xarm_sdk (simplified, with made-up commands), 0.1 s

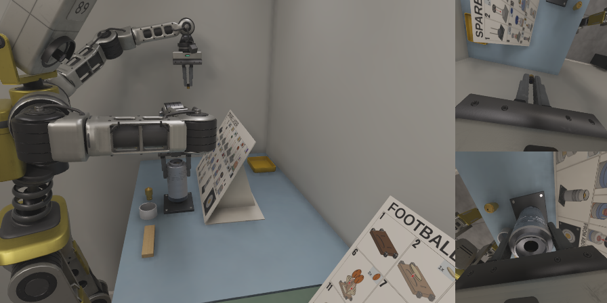R 387 -2 978, 0 0 -100, 95 -31 0, 66. L 549 262 1233, 0 0 -100, -94 33 0, 10. Base. Camera 87 -863 1397, 47 81 -35, 87 -50 1
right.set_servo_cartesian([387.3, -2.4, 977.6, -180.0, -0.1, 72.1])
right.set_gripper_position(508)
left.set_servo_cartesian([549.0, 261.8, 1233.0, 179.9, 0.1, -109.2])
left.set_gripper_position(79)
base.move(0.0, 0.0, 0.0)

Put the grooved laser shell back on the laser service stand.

right.set_servo_cartesian([387.3, -2.4, 975.6, -180.0, -0.1, 72.1])
right.set_gripper_position(609)
left.set_servo_cartesian([549.1, 262.1, 1232.6, 179.9, 0.0, -109.2])
left.set_gripper_position(0)
